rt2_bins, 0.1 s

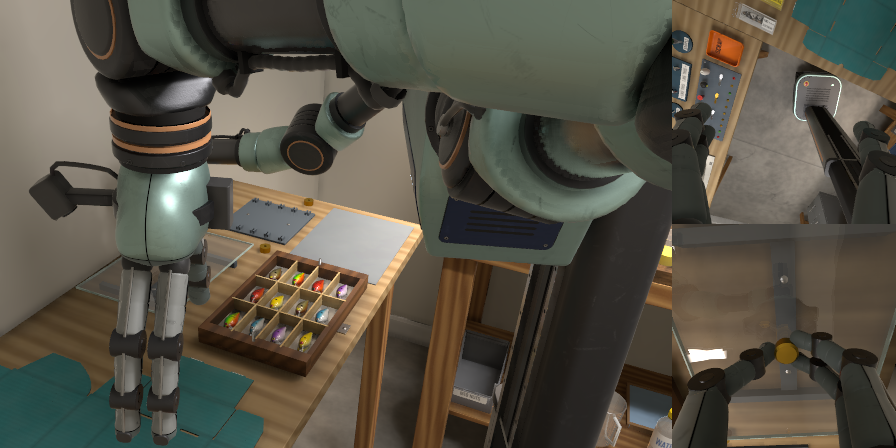R 549 -465 52, 0 0 -100, 94 -34 0, 11, tips 0 -15 145, 12 14 146, -12 13 146. L 315 325 461, 0 0 -100, 0 -100 0, 126, tips 0 75 145, 12 -74 147, -12 -74 147. Base. Camera 204 697 763, 0 -89 -46, -100 -4 7

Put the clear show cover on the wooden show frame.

0 128 128 136 128 128 128 255 128 130 127 128 127 127 128 127 127 128 128 128 128 128 128 0 128 128 128 128 128 128 128 128 128 128 128 128
